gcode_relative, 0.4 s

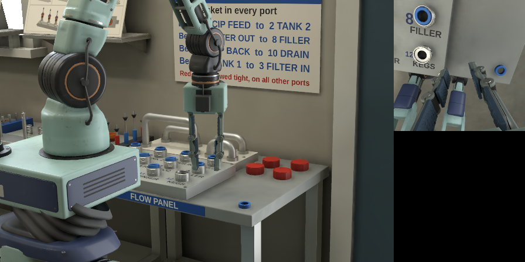R 355 -97 94, 0 1 -100, 42 -91 -1, 39. Base. Camera -889 -911 527, 81 54 -24, 55 -83 -2

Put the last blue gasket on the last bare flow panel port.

G91 G1 X-5.5 Y-86.1 Z-28.2 A0.2 B0.0 C-5.8 S38.9
